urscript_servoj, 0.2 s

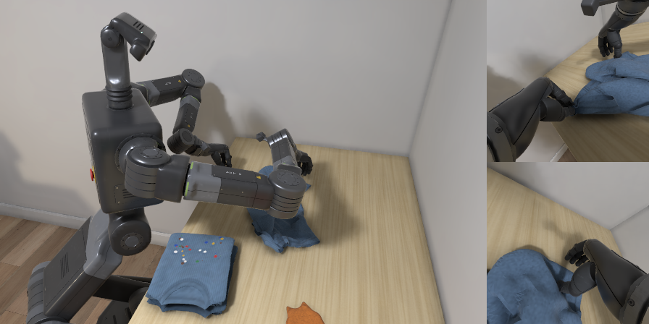R joints 81 25 -87 90 47 -59 52, 576 -22 26, 4 2 -100, 92 38 4, 47, tips 15 16 124, 21 78 125, 4 77 125, -13 79 122, -28 80 110. L joints 90 30 -121 144 16 -107 145, 364 105 38, 33 -18 -93, -89 -38 -24, 0, tips 15 -40 126, 21 -52 126, 6 -51 126, -12 -47 122, -27 -49 109. Torso joints 240. Base. Camera -55 -959 791, 35 77 -54, 91 -42 -1
servoj([1.4056, 0.4391, -1.5228, 1.5717, 0.8192, -1.0285, 0.9026]) # right
rq_move(130) # right
set_thumb([0.015, 0.016, 0.124]) # right
set_index([0.021, 0.078, 0.125]) # right
set_middle([0.004, 0.077, 0.125]) # right
set_ring([-0.013, 0.079, 0.122]) # right
set_little([-0.028, 0.080, 0.110]) # right
servoj([1.5706, 0.5310, -2.1135, 2.5078, 0.2780, -1.8636, 2.5324]) # left
rq_move(255) # left
set_thumb([0.015, -0.040, 0.126]) # left
set_index([0.021, -0.052, 0.126]) # left
set_middle([0.006, -0.051, 0.126]) # left
set_ring([-0.012, -0.047, 0.122]) # left
set_little([-0.027, -0.049, 0.109]) # left
set_torso([0.240])
set_base([0.000, 0.000, 0.0000])

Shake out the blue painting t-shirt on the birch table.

servoj([1.4000, 0.4396, -1.5245, 1.5706, 0.8138, -1.0246, 0.9041]) # right
set_thumb([0.015, 0.015, 0.125]) # right
set_middle([0.004, 0.078, 0.126]) # right
set_little([-0.028, 0.080, 0.109]) # right
rq_move(254) # left
set_thumb([0.020, -0.082, 0.103]) # left
set_index([0.019, -0.028, 0.114]) # left
set_middle([0.005, -0.039, 0.119]) # left
set_ring([-0.012, -0.048, 0.122]) # left
set_little([-0.027, -0.050, 0.109]) # left
set_base([0.000, 0.000, 0.0004])
